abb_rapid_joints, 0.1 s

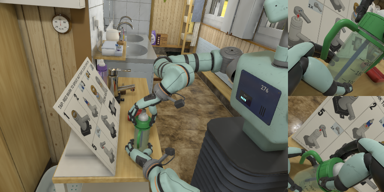R joints 84 30 -58 106 95 -137 141, 503 -6 139, 1 0 -100, 98 -18 2, 43, tips 16 12 104, 18 65 105, 4 71 105. L joints 34 27 -28 91 108 -46 33, 502 -4 40, -30 -93 -24, -95 30 0, 51, tips 13 -10 104, 18 -74 106, 4 -74 106. Torso joints 229. Base. Camera 609 488 521, -18 -86 -48, -98 16 7
T_ROB_R: MoveAbsJ [83.7,29.5,-58.2,105.5,95.4,-136.7,140.7], vmax, fine, tool0;
T_ROB_R: g_MoveTo 43.2;
T_ROB_R: Set_thumb [16.3,12.1,104.3];
T_ROB_R: Set_index [18.2,65.1,105.0];
T_ROB_R: Set_middle [4.1,70.7,105.0];
T_ROB_L: MoveAbsJ [33.6,26.9,-28.2,91.0,107.5,-46.0,33.1], vmax, fine, tool0;
T_ROB_L: g_MoveTo 51.0;
T_ROB_L: Set_thumb [13.2,-10.4,104.1];
T_ROB_L: Set_index [18.3,-73.8,105.7];
T_ROB_L: Set_middle [4.0,-74.2,106.1];
Set_torso [229.4];
Set_base [0.0,0.0,0.0];

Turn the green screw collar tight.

T_ROB_R: MoveAbsJ [84.1,29.4,-58.5,104.8,96.2,-136.9,141.6], vmax, fine, tool0;
T_ROB_R: g_MoveTo 11.7;
T_ROB_R: Set_thumb [22.3,33.1,100.3];
T_ROB_R: Set_index [16.2,52.1,103.1];
T_ROB_R: Set_middle [3.1,56.7,103.0];
T_ROB_L: MoveAbsJ [33.1,27.0,-28.1,91.4,106.3,-45.0,33.6], vmax, fine, tool0;
T_ROB_L: g_MoveTo 36.3;
T_ROB_L: Set_thumb [13.7,-35.4,99.1];
T_ROB_L: Set_index [16.1,-55.5,103.3];
T_ROB_L: Set_middle [3.3,-62.9,104.4];
Set_base [0.0,0.1,0.0];
